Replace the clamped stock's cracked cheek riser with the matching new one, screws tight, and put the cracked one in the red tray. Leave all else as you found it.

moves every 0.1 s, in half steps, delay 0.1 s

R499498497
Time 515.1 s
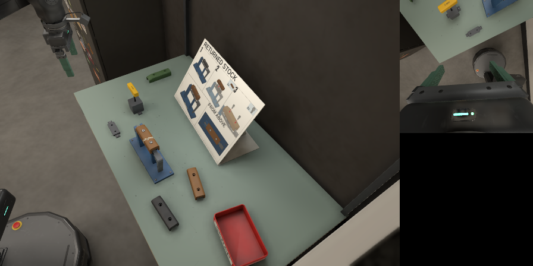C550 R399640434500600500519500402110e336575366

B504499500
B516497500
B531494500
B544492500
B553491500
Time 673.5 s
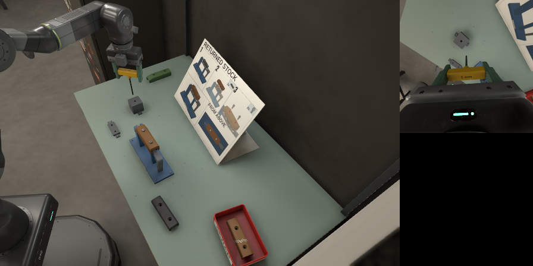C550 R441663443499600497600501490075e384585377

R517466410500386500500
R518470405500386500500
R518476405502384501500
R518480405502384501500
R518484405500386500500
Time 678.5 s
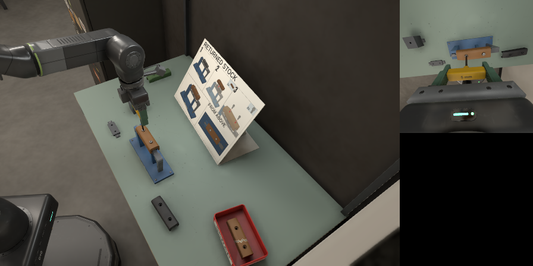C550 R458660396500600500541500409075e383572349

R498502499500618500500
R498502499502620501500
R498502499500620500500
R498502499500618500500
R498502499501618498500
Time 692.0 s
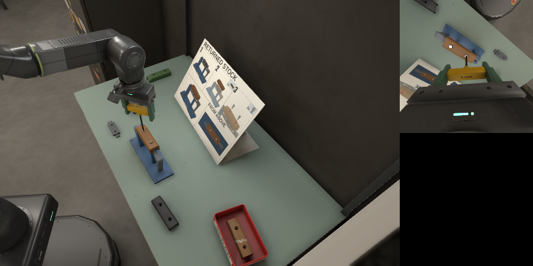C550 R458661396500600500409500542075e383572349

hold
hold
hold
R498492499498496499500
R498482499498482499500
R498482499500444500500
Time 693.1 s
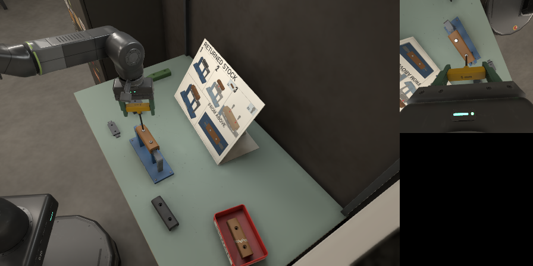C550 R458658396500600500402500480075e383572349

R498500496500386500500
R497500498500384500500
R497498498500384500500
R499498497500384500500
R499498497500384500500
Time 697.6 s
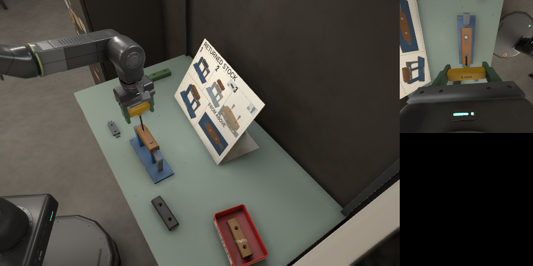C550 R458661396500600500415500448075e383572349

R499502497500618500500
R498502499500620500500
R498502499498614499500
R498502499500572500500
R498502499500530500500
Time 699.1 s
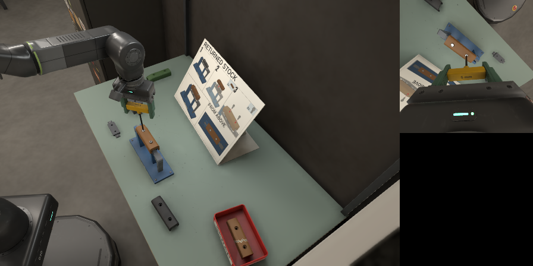C550 R458658395500600499401500515075e383572349

R505494489500388500500
R506494487500388500500
R507494485500388500500
R508494484500388500500
R509494482500388500500
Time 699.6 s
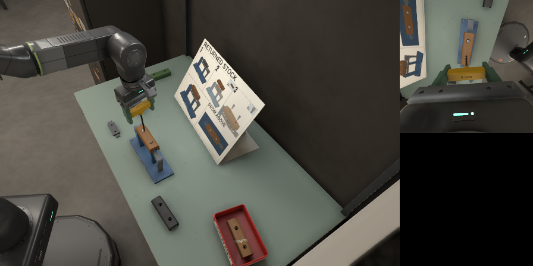C550 R460657393500600500438500421075e383572348

R510496480500388500500
R509496482500388500500
R509496482500388500500
R509496482500388500500
R509498482500388500500
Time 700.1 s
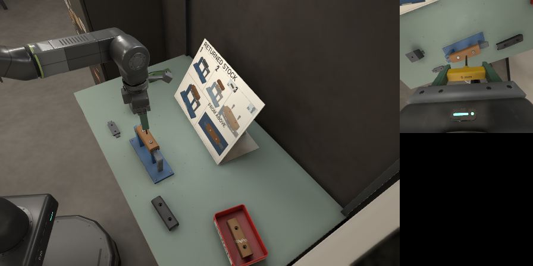C550 R462656388500600500538500408075e384572346

R508498484500388500500
R508500484500388500500
R507500485500388500500
R506500487500388500500
R503500490500388500500
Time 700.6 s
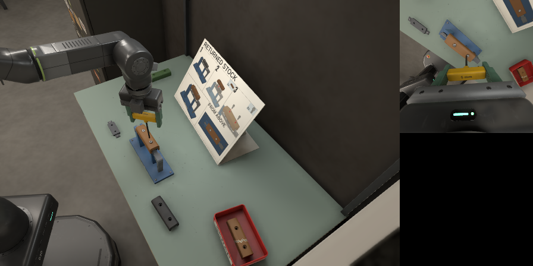C550 R465656384500600500599500488075e385572345

R501502494500388500500
R500502496500388500500
R498502496500388500500
R498502496501388498500
R498502499503388499500
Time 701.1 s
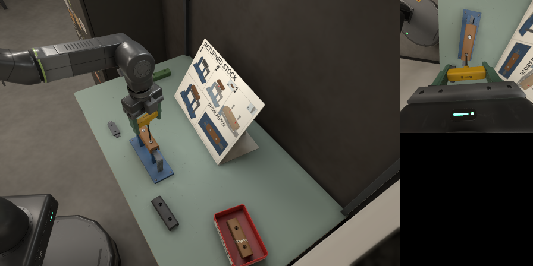C550 R466657383500600499560501580075e386572345

R498504499500388500500
R498504499500396500500
R498502499500436500500
R499498497500476500500
hold
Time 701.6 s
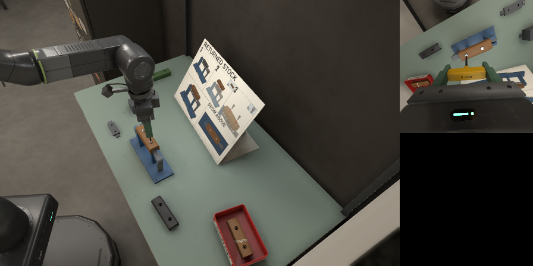C550 R466658383500600500474500597075e386572345

hold
R497502498
R497504498
R498508499
R498510499
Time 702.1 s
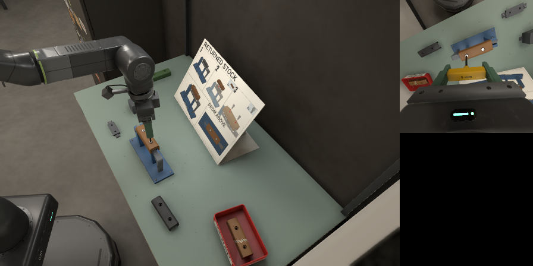C550 R466659383500600500472500596075e386572345

R498506499
hold
hold
R498502499500548500500
R497502498500598500500
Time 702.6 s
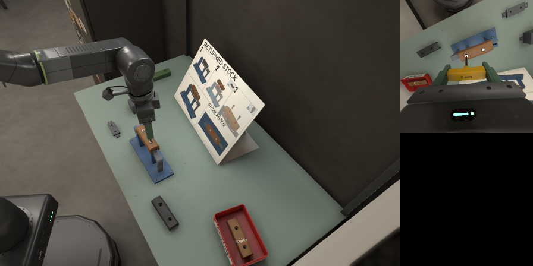C550 R466660383500600500476500597075e386572345

R497502498500618500500
R497502498500618500500
R497502498502618501500
R498502499502620501500
R498502499499620502500
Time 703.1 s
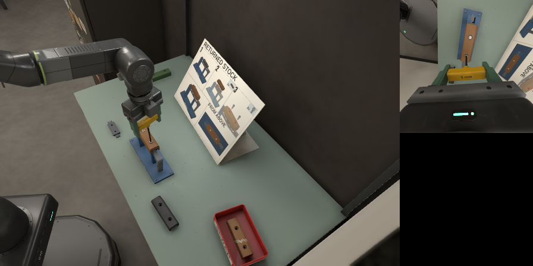C550 R466660383501600500574499567075e386572345

R498502499499620502500
R497502498500618500500
R497502498501618498500
R497502498500620500500
R498502499502620501500
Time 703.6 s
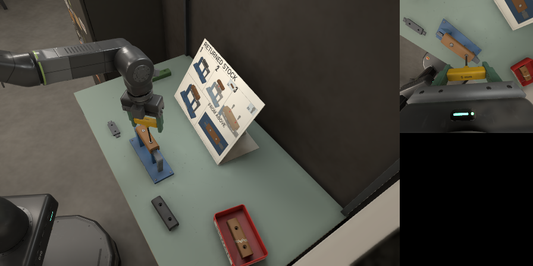C550 R465660383501600500593499463075e386572345

R498502499502618501500
R498502499500618500500
R498502499500620500500
R498502499500620500500
R498502499502618501500
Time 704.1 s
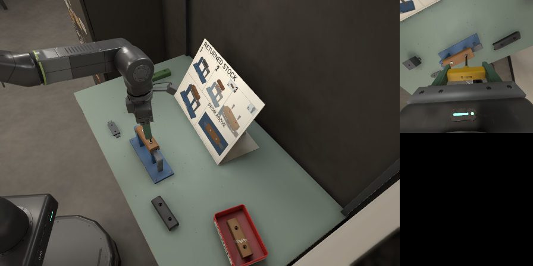C550 R465660383501600500508500400075e386572345

R498502499500618500500
R498502499500620500500
R498502499500620500500
R498502499502620501500
R498502499500618500500
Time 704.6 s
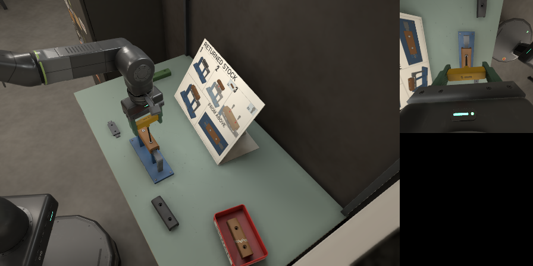C550 R466660383500600500415500448075e386572345

R498502499500618500500
R499502497500620500500
R499502497500620500500
R499502497500612500500
R498502499500570500500
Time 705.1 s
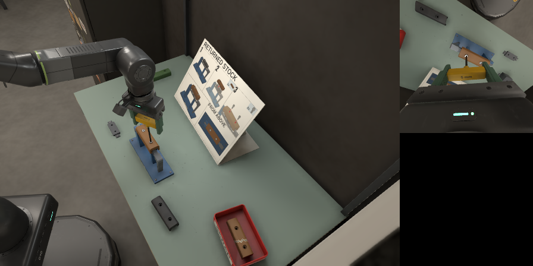C550 R466660383500600500415500552075e387572345

R498502499500526500500
hold
hold
R497492498500494500500
R497482498500482500500
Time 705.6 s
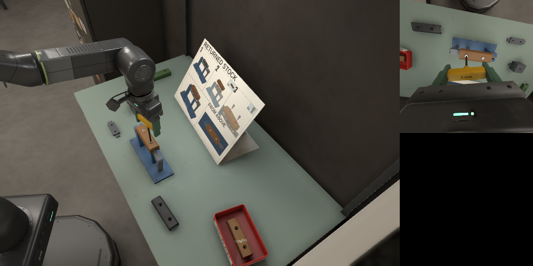C550 R466660383500600500427500569075e387572346

R498482499500444500500
R498492499500406500500
R498498499500388500500
R497498498502384501500
R498498496502384501500
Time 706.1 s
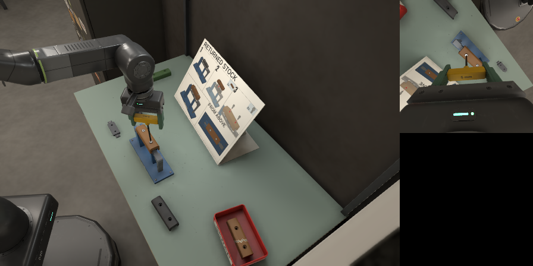C550 R466658383500600500400500503075e386572345

R499500497500384500500
R498500499500384500500
R497500498500384500500
R497498498500384500500
R498498499500384500500
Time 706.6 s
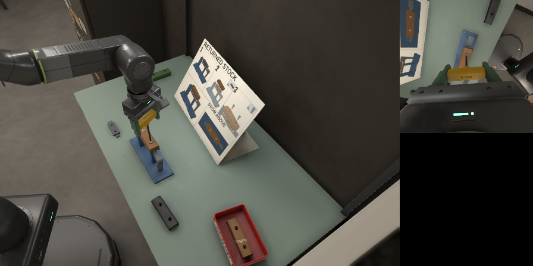C550 R466658383500600500451500413075e386572345

R498498499500386500500
R498500496500386500500
R498498496500384500500
R499498497500384500500
R499498497500384500500
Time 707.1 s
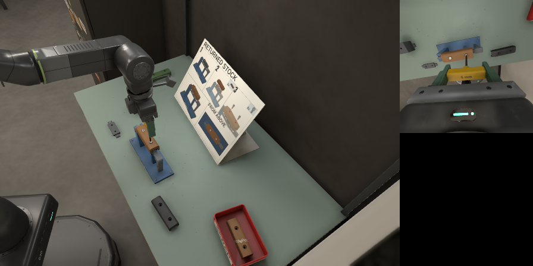C550 R466658383500600500555500416075e386572345

R499500497500384500500
R498500499500384500500
R498500499500384500500
R498498499500384500500
R499498497500384500500
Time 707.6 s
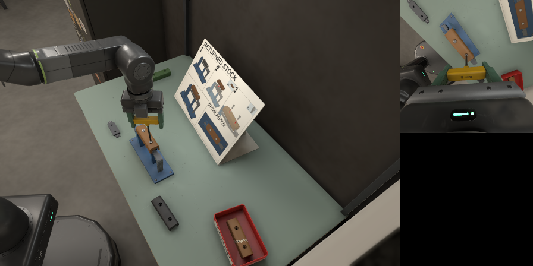C550 R466659383500600500600500510075e386572345

R499498497500384500500
R499500497500384500500
R498500499500384500500
R498498499500392500500
R498498499502432501500
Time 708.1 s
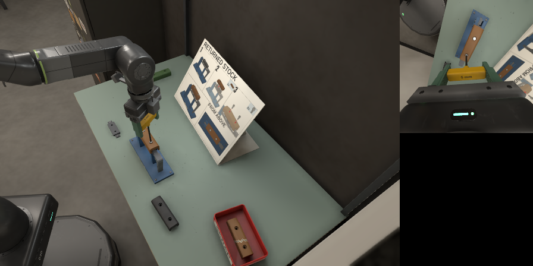C550 R466659383500600499538501593075e386572345

hold
hold
R497498498501500498500
hold
hold
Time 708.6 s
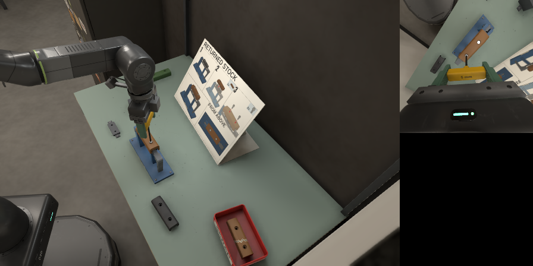C550 R466659383500600500519500598075e386572345

R499506497
R499512497500508500500
R499510497500548500500
R497502498500592500500
R497502498500614500500
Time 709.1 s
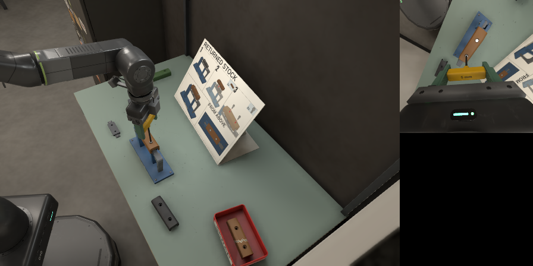C550 R466660383500600501542499591075e386572345

R498502499499618502500
R498502499499618502500
R497502498500618500500
R497502498500618500500
R498502499500618500500
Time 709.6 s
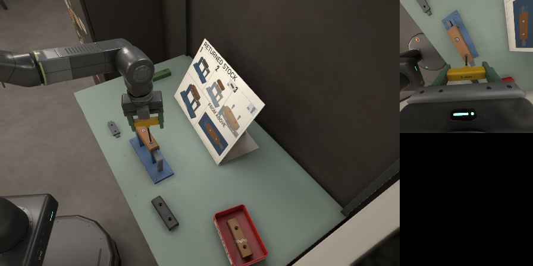C550 R466660383501600500600499504075e386572345

R498502499499618502500
R498502499500618500500
R498502499500618500500
R498502499500618500500
R498502499500620500500
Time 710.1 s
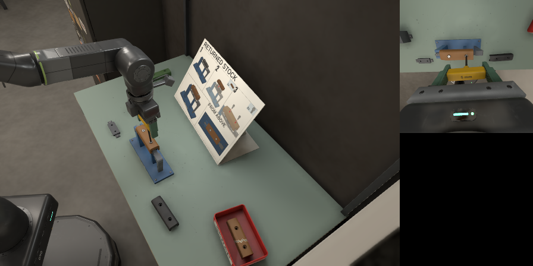C550 R466660383500600500549500413075e386572345

R498502499500620500500
R498502499500618500500
R498502499500618500500
R499502497501618498500
R499502497501618498500
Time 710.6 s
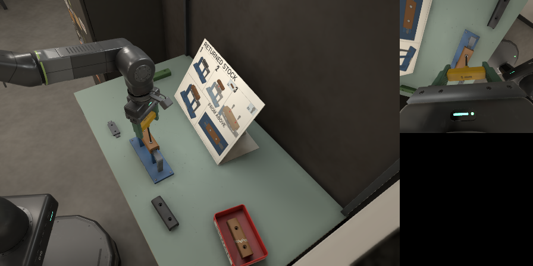C550 R466660383500600500444500417075e386572346

R499502497500618500500
R499502497500618500500
R499502497500618500500
R499502497500618500500
R499502497498620499500
